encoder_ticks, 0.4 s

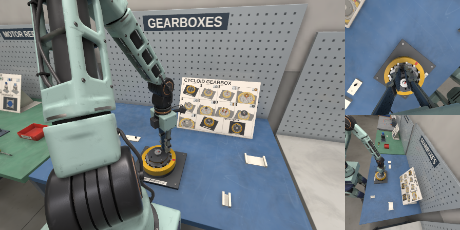R joints -37 30 -36 129 35 31 10, 395 37 100, 0 0 -100, -58 -81 0, 14. Torso joints 442. Base. Camera -72 -148 584, 80 25 -54, 28 -96 -3
1624,2384,1639,3519,2443,2397,2163,14,442,0,0,2048

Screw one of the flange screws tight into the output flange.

1693,2364,1728,3514,2355,2377,1914,0,442,0,0,2048
